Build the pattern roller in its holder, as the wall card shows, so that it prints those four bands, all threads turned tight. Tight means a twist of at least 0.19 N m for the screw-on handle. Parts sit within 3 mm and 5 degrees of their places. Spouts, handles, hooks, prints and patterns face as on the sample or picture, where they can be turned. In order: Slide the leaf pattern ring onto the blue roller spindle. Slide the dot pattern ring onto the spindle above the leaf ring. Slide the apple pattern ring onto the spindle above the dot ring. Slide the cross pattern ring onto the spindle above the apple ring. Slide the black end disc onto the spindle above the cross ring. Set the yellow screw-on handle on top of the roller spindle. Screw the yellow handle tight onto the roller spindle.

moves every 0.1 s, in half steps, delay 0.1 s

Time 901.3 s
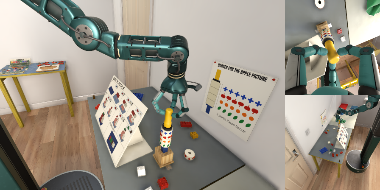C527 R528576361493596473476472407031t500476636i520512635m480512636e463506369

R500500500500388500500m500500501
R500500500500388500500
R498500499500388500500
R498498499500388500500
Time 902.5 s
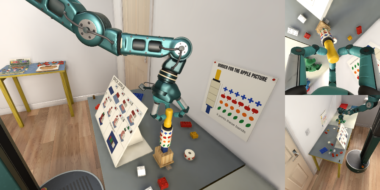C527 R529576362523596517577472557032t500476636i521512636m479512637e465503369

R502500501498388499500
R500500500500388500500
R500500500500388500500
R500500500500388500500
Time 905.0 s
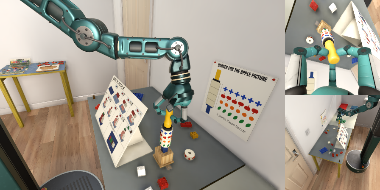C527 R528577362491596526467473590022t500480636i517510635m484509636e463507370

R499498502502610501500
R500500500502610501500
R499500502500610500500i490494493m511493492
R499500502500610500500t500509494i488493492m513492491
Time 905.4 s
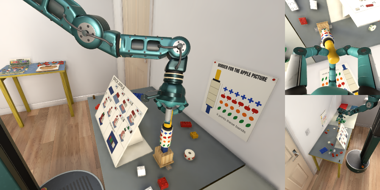C527 R528577362513596524545472585022t500480636i517510636m483510636e464505370

R500500503503608500500t500511493i487492491m514491489
R502500501503608500500t500512492i485491489m516490488
R502500501500610500500t500510493i487492491m514491490
R502500501500610500500t500508495i490494493m511493492
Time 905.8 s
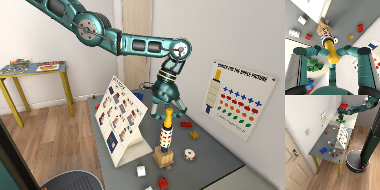C527 R528577362527596507593473524022t500480636i517510636m484509636e466503370

R502500501501610498500i490493494m511493493
R501500498501610498500t500509494i488492492m513492491
R501500498501610498500t500511493i487491491m514491489
R503500500500610500500t500512492i485491489m516490488
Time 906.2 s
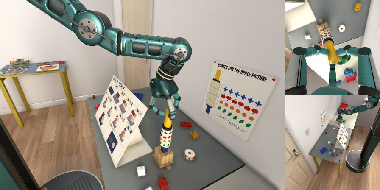C527 R529577361523596485580472447022t500480636i517510636m484509636e465503369

R503500500500610500500i485490489m515490488
R501500498498610499500i486491489m515490488
R501500498498610499500i486491489m515490488
R500500500501610498500t500510493i488492491m513491490
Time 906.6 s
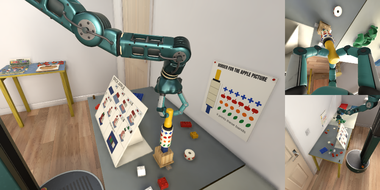C527 R528577361504596472514472405022t500480636i517510636m484509636e464504369

R500500500501608498500t500508495i491493494m510492493
R501500498498598499500t500509494i489492492m512491491
R500500500498578499500t500511493i487491491m514490490
R500500500500550500500t500510494i488492492m512491491
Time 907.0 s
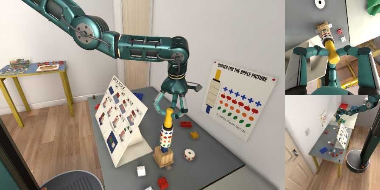C527 R528577361486596477450473418022t500480636i517510636m484509636e463506369

R500500500500522500500t500508495i491493494m510492493
R498500499i491493494m510492493
Ri491493494m510492493
Ri491493494m510492493
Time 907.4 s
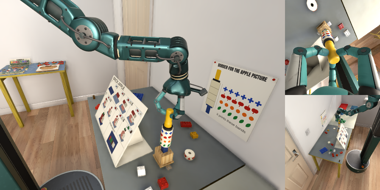C527 R528577361481596481432473432022t500480636i517510636m484509636e462507369

R500500500499500502500t500506496i494495496m507494495
R500498500499504502500t500501499i498499499m502498499
R500498500500506500500t500499500i501500500m499500500
R500498500500508500500t500498500
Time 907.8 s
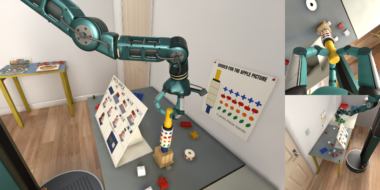C527 R528577361480596481431473433023t500480636i517510636m483510637e462507369

R500498500500500500500t500497500i501501500m499501500
R499498502500472500500t500497500i502501499m498501499
R499500502500442500500t500497500i503502499m498501499
R499500502500414500500i502501500
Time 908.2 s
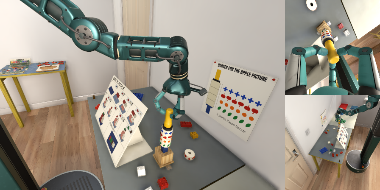C527 R528577361483596479440473425028t500477636i519511636m481511636e463507369

R500500500500396500500
R498500499500390500500
R497500500500388500500
R498500499500388500500m499500500
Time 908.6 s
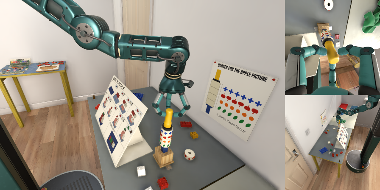C527 R528577361503596472510472404031t500476636i521512636m480512636e464505369

R500500500500388500500
R500498500500388500500
R499500502499388502500
R500500500499388502500
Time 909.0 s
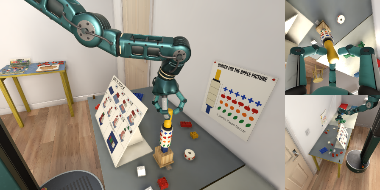C527 R529577361523596485579472445032t500475636i521512636m479512636e465503369

R500500500500388500500
R500500500500388500500
R500500500500386500500
R502498501500388500500
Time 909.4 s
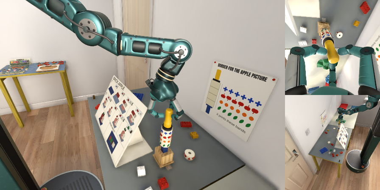C527 R529577361527596507593472523032t500475636i521512636m479512636e465503369

R500500503500388500500
R500500503500388500500
R500500500498388499500
R500500500498388499500
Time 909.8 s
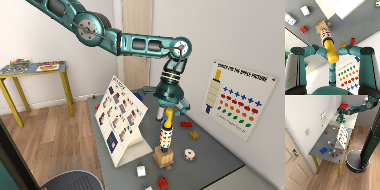C527 R529577362515596524552472580032t500475636i521512636m479512636e465504370

R499500502500388500500
R502500501500388500500
R500500500498388499500
R500500500498388499500
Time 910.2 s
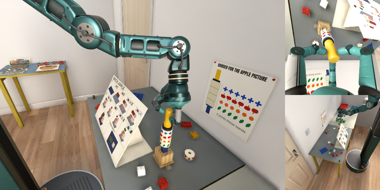C527 R528577362489596526464472589032t500475636i521512636m479512636e463506370

R500500500500394500500
R500500500500414500500
R500500500498438499500
R500500500500468500500
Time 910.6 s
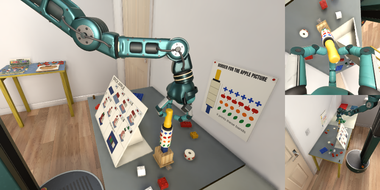C527 R528577362475596512414472543032t500475636i521512636m479512636e462507370

hold
R498500499501500498500
hold
hold
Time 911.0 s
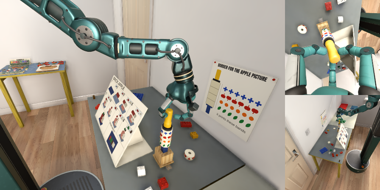C527 R528577362475596510411473535032t500475636i521512636m479512636e462508370

R500500500500504500500t500504500i497498500m503498500
R500502500499506502500t500505500i496498500m504498500
R500502500499508502500i496498500
R500500500500512500500t500503500i499499500m504498500
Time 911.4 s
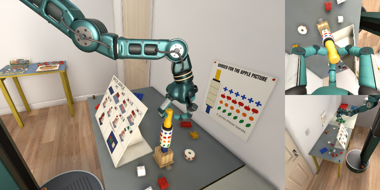C527 R528577361474596511412472538026t500479636i519511636m481511636e462507370

R500500500500530500500t500503501i501500500m499500500
R498500499500554500500t500500501
R497500500500580500500t500502498i493496496m507496496
R499500502500598500500t500506494i486492491m514492491
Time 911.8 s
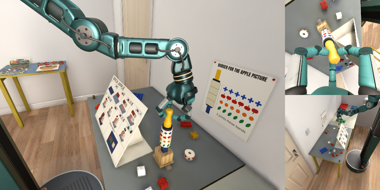C527 R528577362479596518428472563026t500481637i519511637m481511637e462507370

R500500500500608500500t500511492i483490488m517490488
R500500500500610500500
R499498502500610500500
R499498502500610500500
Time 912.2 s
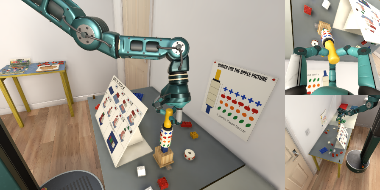C527 R528577362499596528497472596022t500481636i517510635m483510636e463506370

R500498500500608500500
R499498502502610501500
R500498503503610500500
R502498501501608498500
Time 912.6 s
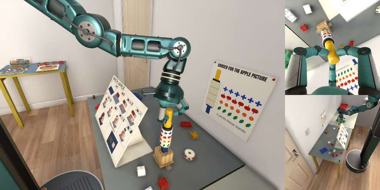C527 R528577362520596519569473567022t500481636i517510635m483510636e465504370

R500498500500608500500
R500500500500610500500
R503498500501610498500
R503498500501610498500
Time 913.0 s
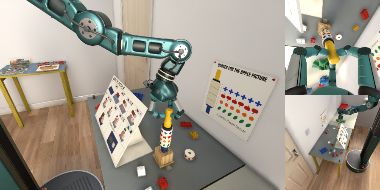C527 R528577362527596498596473495022t500481636i517510635m483510636e466502369

R503500500501610498500
R503500500501610498500
R500500500501610498500
R500500500498610499500
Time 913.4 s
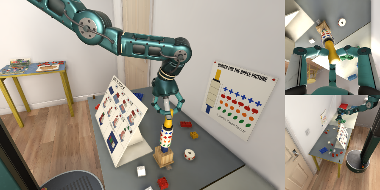C527 R529577361519596481568473432022t500481636i517510635m483510636e466502369

R501498498498610499500
R501500498500610500500
R501500498500610500500t500512492i485490490
R500498497498606499500i485490490
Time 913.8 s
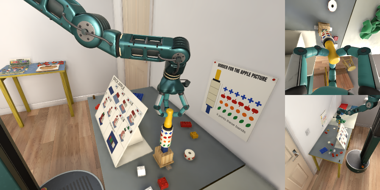C527 R528577361495596473485473405022t500481636i517510635m483510636e464504368

R498498499498588499500i485490490
R500500500498566499500i485490489m515491489
R499500502498536499500i485490489m515491489
Ri485490489
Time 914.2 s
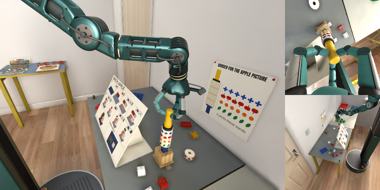C527 R528577361482596480436473428022t500481636i517510636m483510636e463506369

Rt500510493i487491491m513492492
R500498500499500502500t500508494i490492493m510493494
Ri490492493m510493494
R500500500500500500500i490492493m510493493
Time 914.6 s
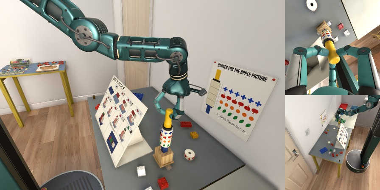C527 R528577361481596480432472432022t500481636i517510636m483510636e463507369

Ri490492493m510493493
Rt500506496i493494495m508495495
R500498500500504500500t500502499i497498499m503498499
R500498500500506500500t500499500i500500501m500500501
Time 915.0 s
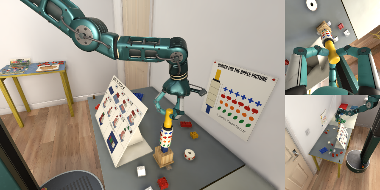C527 R528577361481596480432473432022t500481636i517510636m483510636e462507369

R500498500500508500500t500498500i501500500m499500500
R500498500499504502500t500497500i501501499m499501499
R500500500499478502500t500497500i502501499m498501499
R500500500500448500500t500497500i503501499m498501499
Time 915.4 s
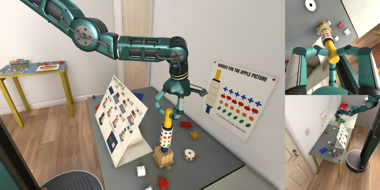C527 R528577361480596481430472435026t500479636i518511637m481511637e462507369

R497500500500418500500
R497500500500398500500
R497500500500390500500
R498500499500388500500
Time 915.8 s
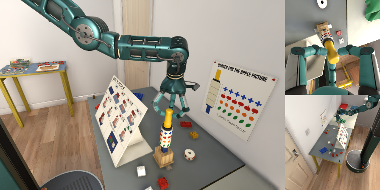C527 R528577361493596473476472407031t500476636i521512636m480512636e463506369

R500500500500388500500
R500500500500388500500i500500501
R500498500499388502500
R500498500499388502500
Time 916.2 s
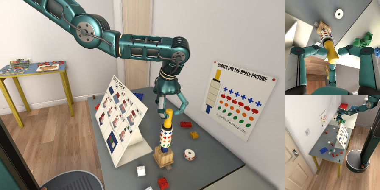C527 R528577361519596479563472427032t500476636i521512636m480512636e465504369

R499500502502388501500
R499500502502388501500
R500500500500388500500
R500500500498388499500
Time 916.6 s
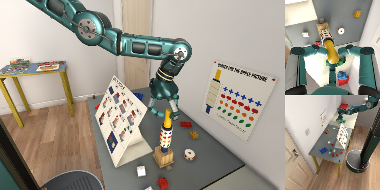C527 R529577361528596500596472499032t500476636i521512637m480512636e465503369

R502500501498388499500
R502500501499388502500
R500500500499388502500
R500500500500388500500
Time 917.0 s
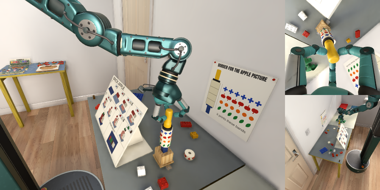C527 R529577362518596521564472572032t500476636i521512637m480512636e465503370

R499500502500388500500
R500500500498388499500
R502500501498388499500
R500500503500388500500
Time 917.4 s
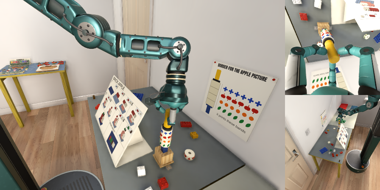C527 R528577362496596528487472595032t500476636i521512637m480512636e463506370

R499500502500388500500
R500500500500392500500
R500500500500410500500
R501500498500432497500
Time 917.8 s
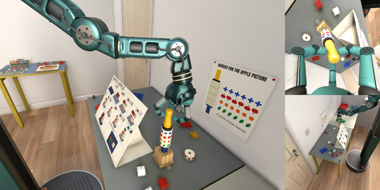C527 R528577362478596518427472562032t500476636i521512637m480512636e463507370

R500500497500462497500
R498500499500488500500
hold
hold
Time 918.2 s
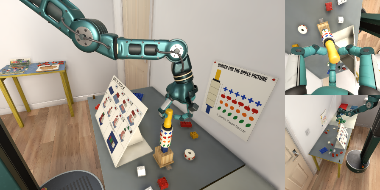C527 R528577361474596510410473535032t500476636i521512637m480512636e462508370

R500500500500504500500t500503501i497498500m502499501
R500500500500508500500t500505501i495497500m504498501
R499500502500508500500
R499500502500512500500t500504500i499500500m502499500
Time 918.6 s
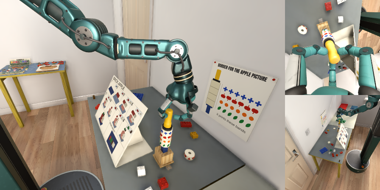C527 R528577361475596511412473538027t500478637i519511637m481511637e462507370

R500502500500530500500t500504499m500500499
R498502499500552500500t500499500i498499499m502499499
R498500499500580500500t500505496i489493493m511494493
R498500499500600500500t500511491i480489485m519489485
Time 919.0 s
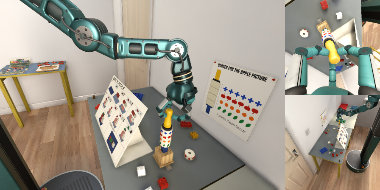C527 R528577362478596516423473557025t500482637i519511637m481511637e462507370

R500500500500608500500t500516488i477487480m524487480
R499498502502610501500
R499498502502610501500
R500498503500610500500i478487482m522487482
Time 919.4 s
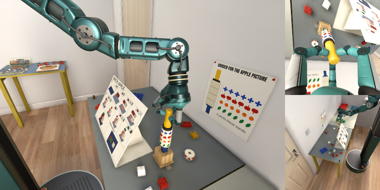C527 R528577362499596528496472596021t500482636i516509636m483510636e463506370

R500498503500610500500
R500498503503610500500
R500498503503608500500
R502498501503610500500
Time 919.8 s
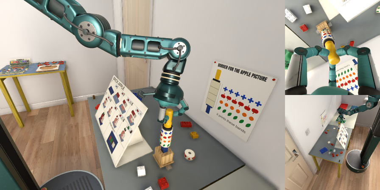C527 R528578362518596521561473574021t500482636i516509636m483510636e465504370

R502498501501610498500
R502498501501610498500
R502498501501610498500
R503498500501608498500
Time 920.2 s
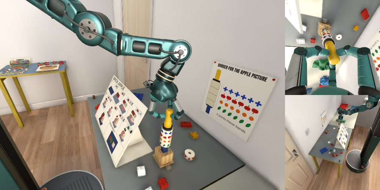C527 R528578362527596498596473494021t500482636i516509636m483510636e466503369

R504498498501610498500
R503498497501610498500
R501498498498610499500
R501498498498610499500
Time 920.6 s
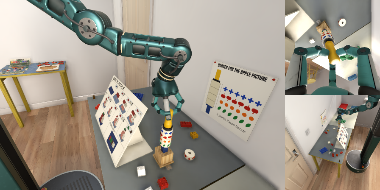C527 R528578361517596479561473425021t500482636i516509636m483510636e465503369

R501498498500610497500
R501498498500610497500
R501498498498610499500
R501498498498608499500
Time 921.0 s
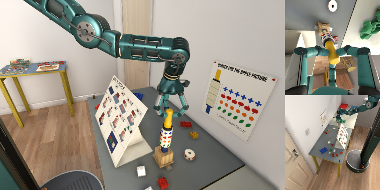C527 R528578361496596473485473405021t500482636i517510636m483510636e464505369

R501498498498590499500
R501500498498568499500
R501500498498538499500
hold
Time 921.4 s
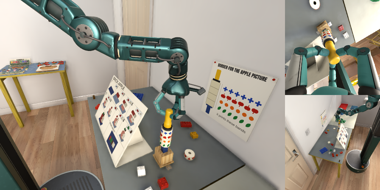C527 R528578361482596480437473427021t500482636i516509636m483510637e463506369

hold
Rm523486480
Rt500512492i483490487m518489486
R497500500499506502500t500504497i494496496m507496496
R498500499499510502500t500499500i500500501m501500500
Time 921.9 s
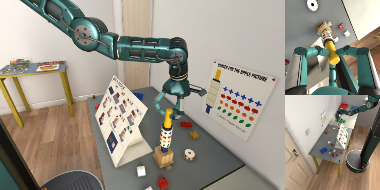C527 R528577361482596481433474431021t500482636i516509636m482510637e462507369

R498500499497510500500t500499500i501500500m499500500
R499500502497508500500t500498500i502501500m499500500
R500500503499508502500t500498500i502501499m499501499
R502496501500508500500t500494500i505503499m496502499
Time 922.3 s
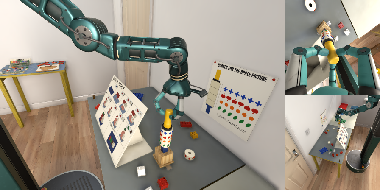C527 R528577361480596481429473435025t500480636i517510637m481511638e462507369

R500478500500506500500t500489500i511506499m490506498
R498458499t500487505i514508506m487508505
R500436500t500488509i512507509m489506508
R496424502t500493507i507504507
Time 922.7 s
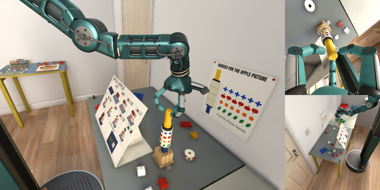C527 R528571361479596482427473438050t500468639i529517639m470517639e462508369

R490420502
R480426502t500499501m500500501
R459440505
R440456507
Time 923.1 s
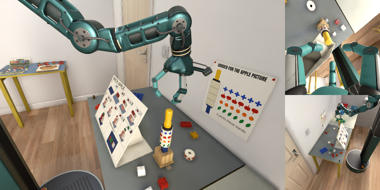C527 R526556361480596482427473438060t500463644i533519644m466519645e461509369

R440476507
R451488506
R473496504
hold
